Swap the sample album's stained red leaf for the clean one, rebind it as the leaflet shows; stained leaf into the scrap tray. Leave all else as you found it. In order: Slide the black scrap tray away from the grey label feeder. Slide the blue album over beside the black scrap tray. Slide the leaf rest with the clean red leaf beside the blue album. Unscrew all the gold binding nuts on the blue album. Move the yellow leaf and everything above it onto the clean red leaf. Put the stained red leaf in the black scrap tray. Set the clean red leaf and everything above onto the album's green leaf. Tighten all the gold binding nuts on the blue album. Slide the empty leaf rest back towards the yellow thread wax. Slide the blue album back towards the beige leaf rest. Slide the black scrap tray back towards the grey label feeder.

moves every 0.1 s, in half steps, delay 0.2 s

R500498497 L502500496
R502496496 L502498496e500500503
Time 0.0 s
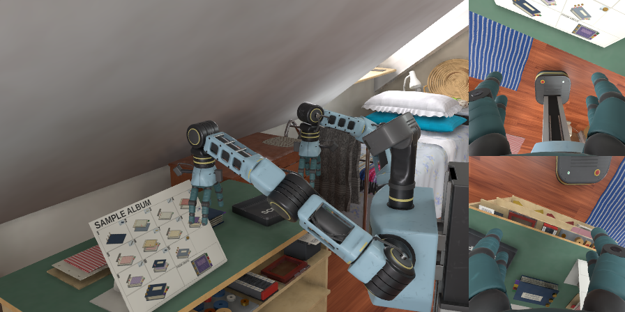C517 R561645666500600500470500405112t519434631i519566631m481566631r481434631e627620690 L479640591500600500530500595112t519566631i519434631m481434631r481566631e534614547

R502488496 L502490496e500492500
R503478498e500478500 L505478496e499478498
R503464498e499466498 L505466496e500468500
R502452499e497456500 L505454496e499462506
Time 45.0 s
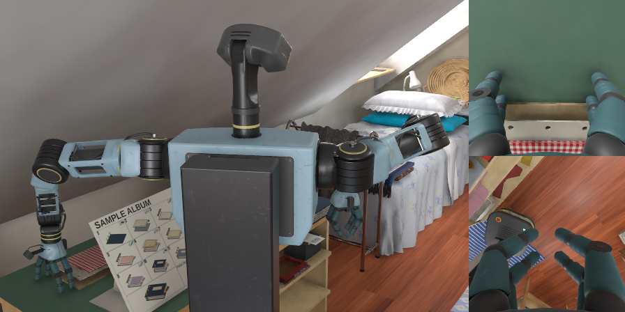C517 R583675630500600500598500520020t519482631i519518631m481518631r481482631e621585572 L355706617495600494422500563112t519566631i519434631m481434631r481566631e384596573

hold
L503498498
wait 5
B501500500
B502499500
hold
B502499500
B503499500
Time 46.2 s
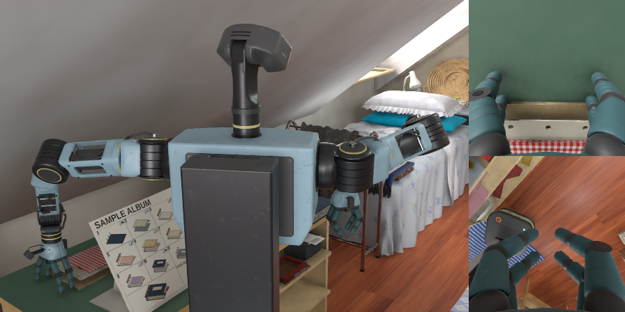C517 R583675630500600500598500520020t519482631i519518631m481518631r481482631e621585573 L356706617495600494422500563112t519566631i519434631m481434631r481566631e385596574

B503498500
R502500499 B503498500
B503499500
B504499500
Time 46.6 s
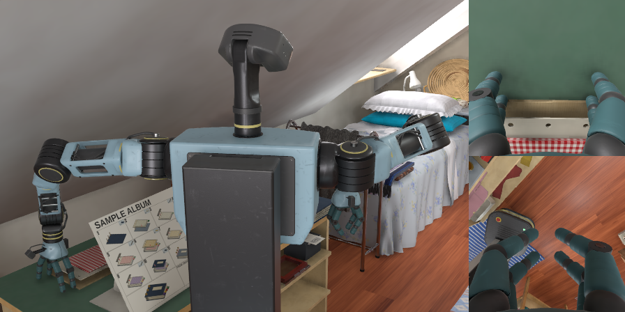C517 R584675631500600500598500520020t519482631i519518631m481518631r481482631e622585574 L356706618495600494422500563112t519566631i519434631m481434631r481566631e385596574

B504498500
B504498500
B504498500
B505497500
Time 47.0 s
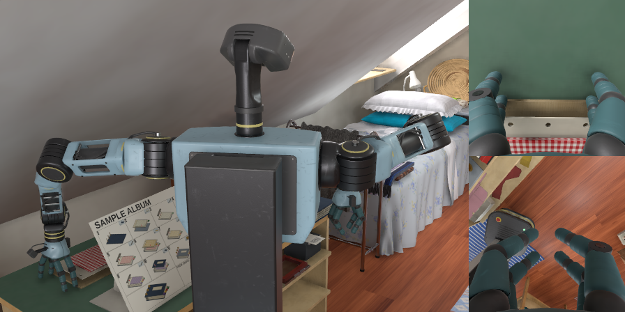C517 R585675632500600500598500520020t519482631i519518631m481518631r481482631e623585575 L357706619495600494422500563112t519566631i519434631m481434631r481566631e386596576

L502498499 B505497500
B505498500
B505498500
B505498500
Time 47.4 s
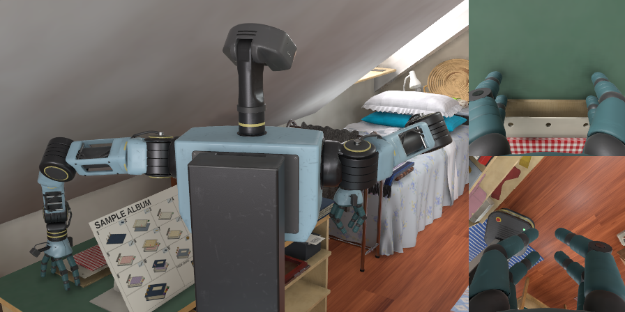C517 R587675634500600500598500520020t519482631i519518631m481518631r481482631e624585577 L359706621495600494422500563112t519566631i519434631m481434631r481566631e388596577

B504498500
B504498500
B505497500
B505497500
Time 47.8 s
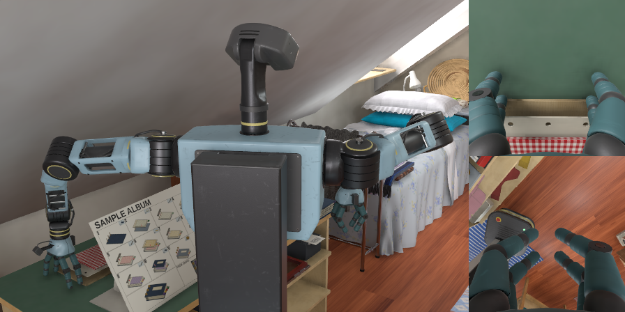C517 R588675636500600500598500520020t519482631i519518631m481518631r481482631e626585579 L360706622495600494422500563112t519566631i519434631m481434631r481566631e389596579

B504498500
B504498500
B504498500
B504498500
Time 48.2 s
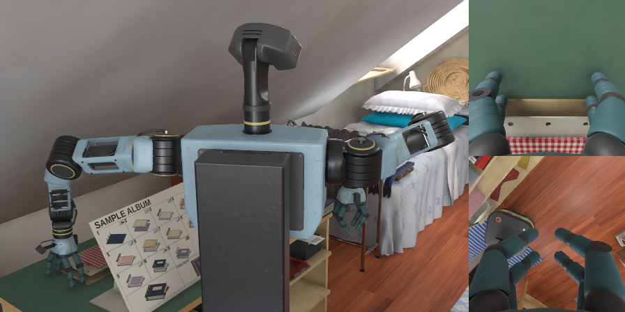C517 R590675638500600500598500520020t519482631i519518631m481518631r481482631e627585580 L362706624495600494422500563112t519566631i519434631m481434631r481566631e391596581

B504499500
Lm500501501 B503499500
B503499500
B502498500
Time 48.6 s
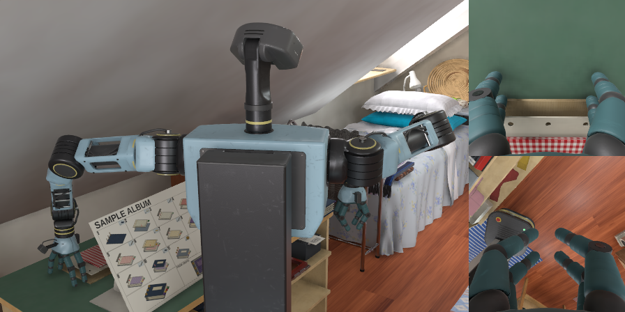C517 R591675639500600500598500520020t519482631i519518631m481518631r481482631e628585582 L363706626495600494422500563112t519566631i519434631m481434631r481566631e392596582

B502499500
Lm500501500r500499501
B501499499
hold
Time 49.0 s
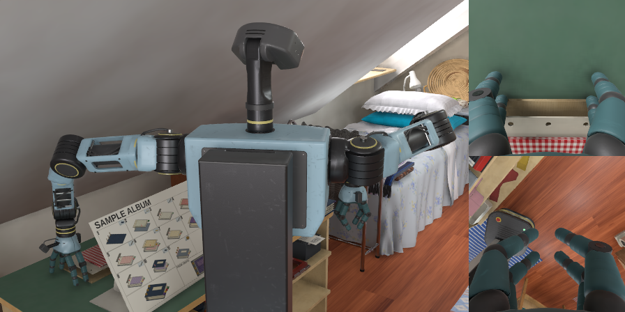C517 R591675640500600500598500520020t519482631i519518631m481518631r481482631e629585583 L364706626495600494422500563112t519566631i519434631m481434631r481566631e393596583

hold
B501500500
B502500500
B503499500
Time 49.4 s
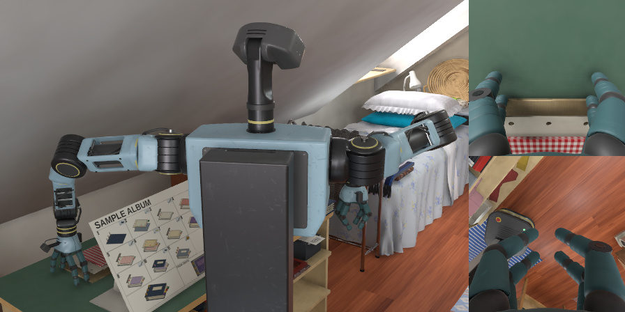C517 R592675640500600500598500520020t519482631i519518631m481518631r481482631e629585583 L364706627495600494422500563112t519566631i519434631m481434631r481567631e393596584

B504498500
B505497500
B506497500
Lr500498500 B507497500
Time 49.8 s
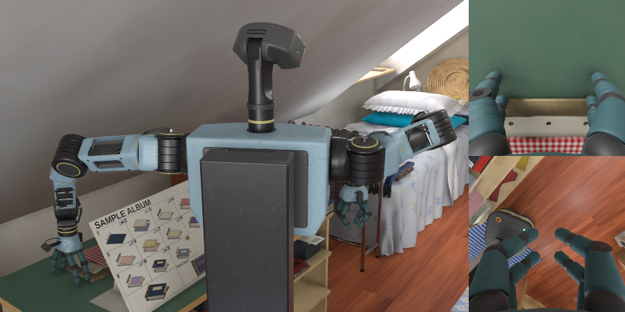C517 R592675641500600500598500520020t519482631i519518631m481518631r481482631e630585584 L365706628495600495422500563112t519566631i519434631m481434631r481566631e394596585

B508496500
B509496500
B509496500
B509495500
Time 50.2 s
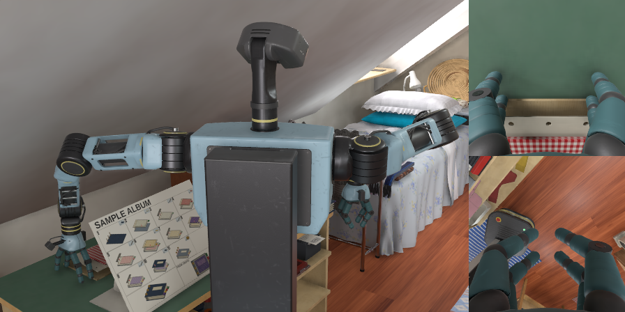C517 R594675643500600500598500520020t519482631i519518631m481518631r481482631e632585586 L367706630495600494422500563112t519566631i519434631m481434631r481566631e396596587

B509495500
B509496500
B509496500
B509496500
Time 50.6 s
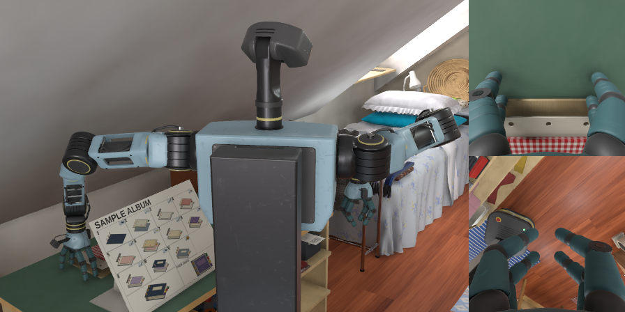C517 R597675647500600500598500520020t519482631i519518631m481518631r481482631e635585590 L369706634495600494422500563112t519566631i519434631m481434631r481566631e399596590

B508496500
B507497500
B506497500
Lm500500499 B505498500
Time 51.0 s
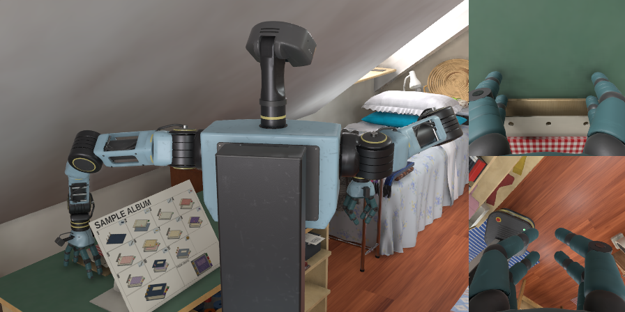C517 R600675650500600500598500520020t519482631i519518631m481518631r481482631e638585593 L372706637495600494422500563112t519566631i519434631m481434631r481566631e401596594

B503498500
Lr500499501 B502499500
Lm500500501
Lm500500501 B501500500
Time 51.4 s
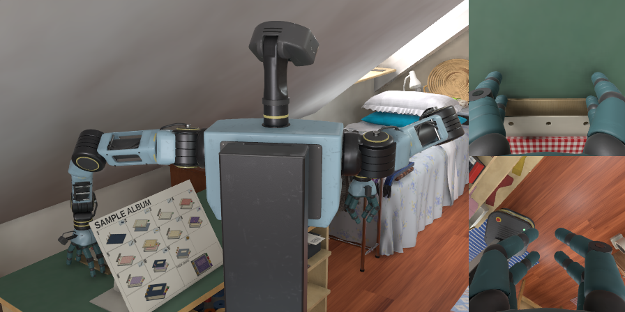C517 R602675652500600500598500520020t519482631i519518631m481518631r481482631e639585595 L374706639495600494422500563112t519566631i519434631m481434631r481566631e403596596

B502499500
B503498500
B504498500
B505498500
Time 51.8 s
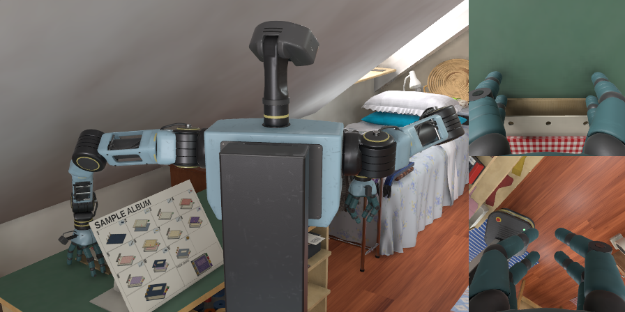C517 R602675652500600500598500520020t519482631i519518631m481518631r481482631e639585595 L374706639495600494422500563112t519566631i519434631m481434631r481566631e403596596

B506497500
B507496500
B508496500
B509496500
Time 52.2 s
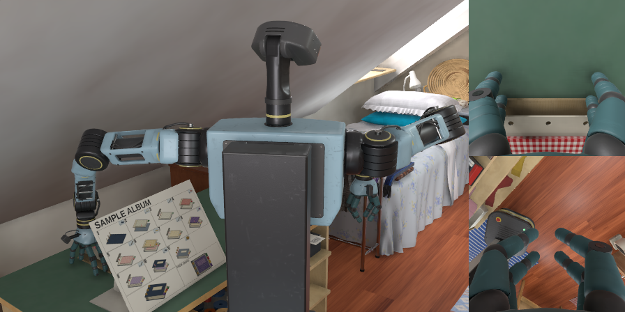C517 R603675654500600500598500520020t519482631i519518631m481518631r481482631e641585597 L375706641495600494422500563112t519566631i519434631m481434631r481566631e404596598

Lr500499500 B510496500
Lm500501500 B510495500
B509495500
B509496500
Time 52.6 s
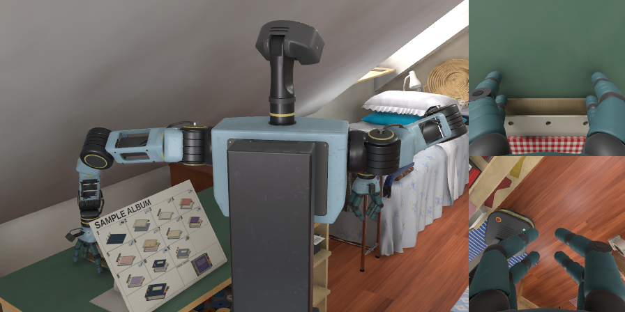C517 R606675658500600500598500520020t519482631i519518631m481518631r481482631e644585601 L378706645495600494422500563112t519566631i519434631m481434631r481566631e407596601

B509496500
B508496500
B507496500
B507497500
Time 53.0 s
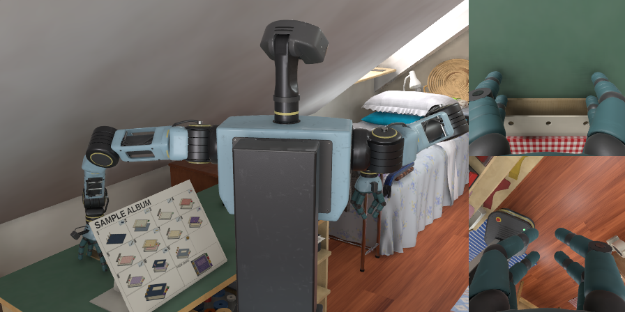C517 R609675661500600500598500520020t519482631i519518631m481518631r481482631e646585604 L381706648495600494422500563112t519566631i519434631m481434631r481566631e410596605

B506497500
B504498500
Lm500501501 B503498500
hold
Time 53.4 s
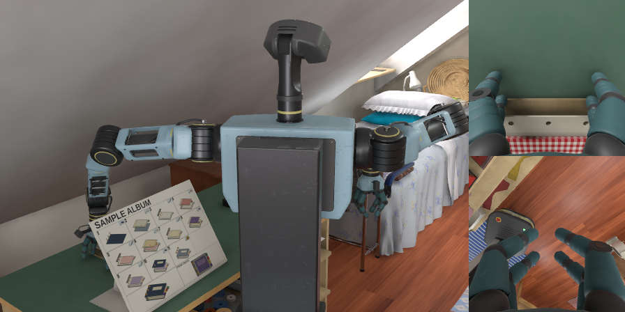C517 R611675663500600500598500520020t519482631i519518631m481518631r481482631e649585606 L383706650495600494422500563112t519566631i519434631m481434631r481566631e412596607

hold
B501500500
B502499500
B504498500
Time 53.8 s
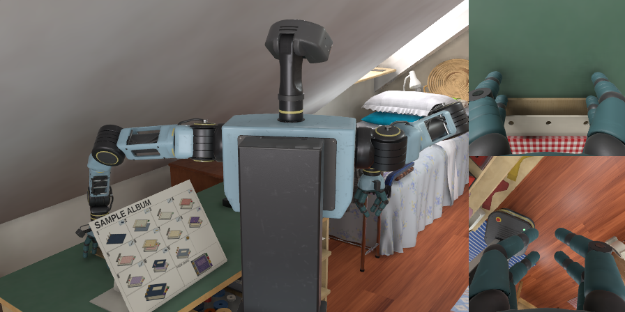C517 R612675664500600500598500520020t519482631i519518631m481518631r481482631e649585607 L384706651495600494422500563112t519566631i519434631m481434631r481566631e413596608

B505498500
B506498500
B506497500
B507496500
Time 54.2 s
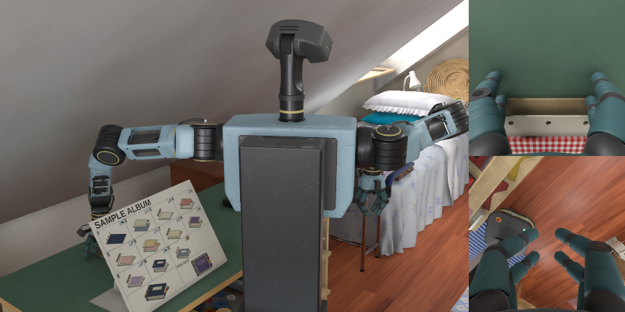C517 R612675665500600500598500520020t519482631i519518631m481518631r481482631e650585608 L385706652495600494422500563112t519566631i519434631m481434631r481566631e414596609

B508496500
B509496500
B509496500
Lm500502500 B510495500
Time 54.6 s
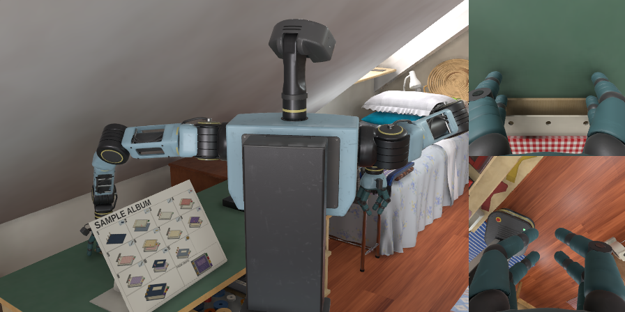C517 R615675668500600500598500520020t519482631i519518631m481518631r481482631e652585611 L387706655495600494422500563112t519566631i519434631m481434631r481566631e416596612

B510495500
B509496500
Lr500499501 B508496500
B508496500
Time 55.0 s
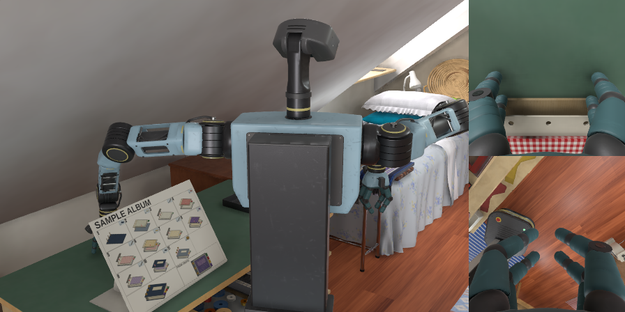C517 R618675672500600500598500520020t519482631i519518631m481518631r481482631e655585615 L390706659495600494422500563112t519566631i519434631m481434631r481566631e419596615

B507496500
B507497500
Lm500501500 B506498500
B504498500
